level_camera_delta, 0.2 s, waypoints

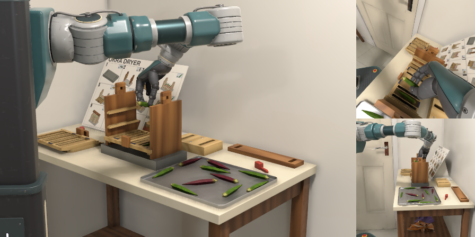R -97 376 1664, -5 93 -37, -79 19 58, 10, tips 15 34 125, 23 60 126, 7 58 126, -10 41 57, -22 41 52. Base. Camera 1342, 0 25 97, 100 0 0

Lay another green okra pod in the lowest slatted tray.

R494562507498504501490t501508498i499497499m499496498r500499501l500500500 B500500500
